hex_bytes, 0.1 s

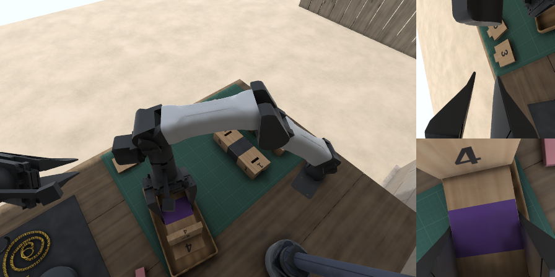R -61 530 141, 15 87 -47, -92 -5 -39, 70. L -263 380 191, 26 64 72, -3 75 -66, 26. Camera 1429, 2 82 58, 100 -3 0

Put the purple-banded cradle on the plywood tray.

7EF7F982280D804801360800800800800800800A70
